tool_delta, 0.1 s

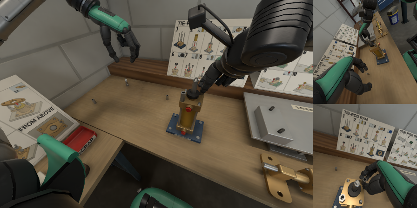R 138 211 280, -26 94 22, 61 -2 79, 5, tips 7 37 123, 26 53 125, 3 61 126, -10 41 58, -22 41 52. L -118 133 361, 1 100 0, -100 1 6, 40, tips 15 -20 125, 23 -74 125, 6 -75 126, -10 -41 66, -22 -39 60. Base. Head 24 36. Camera 1255, -5 71 71, 100 7 0

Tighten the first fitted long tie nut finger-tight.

R499501500501500500503t501498500i499502500m500502500r500500499l500500500 L500499500500500500501t500500500i500500501r500500500l500499500 B500500500
